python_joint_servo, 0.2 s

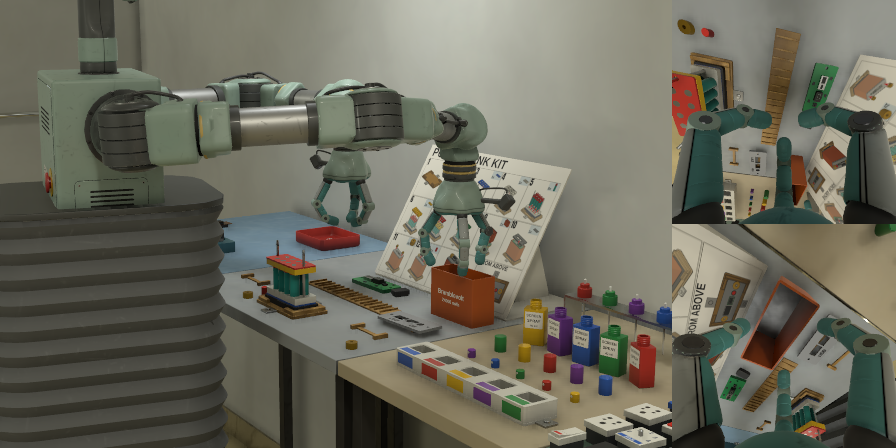R joints 94 18 -105 61 -108 96 -2, 627 -144 110, 0 0 -100, -97 -24 0, 85, tips 0 -51 147, 44 25 147, -44 25 146. L joints 89 27 -88 97 -128 113 86, 507 107 137, -1 0 -100, 60 80 0, 32, tips 0 26 133, 20 -12 133, -20 -11 133. Torso joints 348. Base. Camera -219 -1910 577, 32 93 -20, 94 -33 -1
right.servo_j([1.648, 0.316, -1.838, 1.059, -1.892, 1.672, -0.030])
right.gripper.move(0.085)
right.move_thumb(0.000, -0.051, 0.147)
right.move_index(0.044, 0.025, 0.147)
right.move_middle(-0.044, 0.025, 0.146)
left.servo_j([1.552, 0.473, -1.528, 1.693, -2.226, 1.970, 1.507])
left.gripper.move(0.032)
left.move_thumb(0.000, 0.026, 0.133)
left.move_index(0.020, -0.012, 0.133)
left.move_middle(-0.020, -0.011, 0.133)
torso.move(0.348)
base.move(0.000, 0.000, 0.000)

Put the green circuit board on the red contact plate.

right.move_middle(-0.044, 0.025, 0.147)
left.servo_j([1.504, 0.439, -1.621, 1.493, -2.191, 1.797, 1.012])
left.gripper.move(0.030)
left.move_thumb(0.000, 0.023, 0.133)
left.move_index(0.019, -0.012, 0.133)
left.move_middle(-0.020, -0.011, 0.132)
